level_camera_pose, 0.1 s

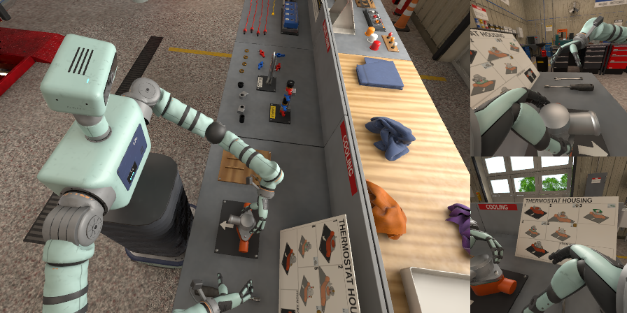R 29 803 68, 15 71 69, 98 0 -21, 81, tips 13 -10 103, 18 89 104, 3 90 105. L 81 845 268, -61 75 -25, -38 0 92, 69, tips 13 0 104, 18 -81 105, 3 -81 105. Base. Camera 1758, 3 83 55, 100 -4 0
R507701267515571569598500479081t500500500i500500500m500500500 L520711317439575475462500592069t500500500i500500500m500500500 B500500500

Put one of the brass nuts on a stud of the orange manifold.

L521707318439575474462500592081t500510499i500493499m500492500
